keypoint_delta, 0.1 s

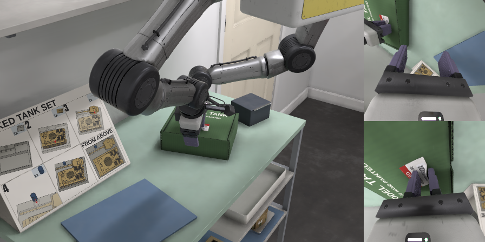R 62 741 1283, -2 100 -4, -40 -4 -91, 20. L 43 623 1043, 10 91 40, -22 41 -88, 72. Base. Camera 832, 0 49 87, 100 -1 0

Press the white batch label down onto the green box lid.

R500502500503500503497500497 L500500500 B500500500
